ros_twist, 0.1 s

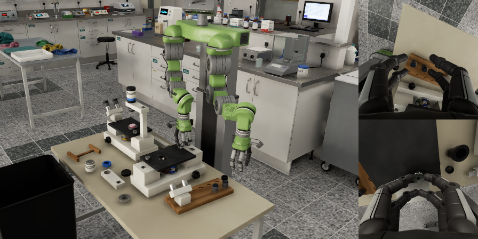R 356 251 154, 0 0 -100, -21 -98 0, 18, tips 18 -16 146, 18 18 146, -18 6 142, -18 -6 142. L 312 605 185, 0 0 -100, 94 33 0, 45, tips 19 31 146, 18 -30 147, -18 -31 146, -18 30 147. Base. Camera 1370 1488 976, -57 -72 -39, -79 62 2

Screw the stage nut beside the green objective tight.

right_twist: {linear: {x: 0.020, y: 0.027, z: 0.000}, angular: {x: -0.01, y: 0.03, z: -2.10}}
right_gripper: {position: 0.003}
right_thumb: {thumb_x: 0.000, thumb_y: 0.000, thumb_z: 0.000}
right_index: {index_x: 0.000, index_y: 0.000, index_z: 0.000}
right_middle: {middle_x: 0.000, middle_y: 0.000, middle_z: 0.000}
right_ring: {ring_x: 0.000, ring_y: 0.000, ring_z: 0.000}
left_twist: {linear: {x: 0.000, y: 0.000, z: 0.000}, angular: {x: 0.00, y: 0.00, z: 0.00}}
left_gripper: {position: 0.045}
left_thumb: {thumb_x: 0.000, thumb_y: 0.000, thumb_z: 0.000}
left_index: {index_x: 0.000, index_y: 0.000, index_z: 0.000}
left_middle: {middle_x: 0.000, middle_y: 0.000, middle_z: 0.000}
left_ring: {ring_x: 0.000, ring_y: 0.000, ring_z: 0.000}
cmd_vel: {linear: {x: 0.000, y: 0.000}, angular: {z: 0.00}}
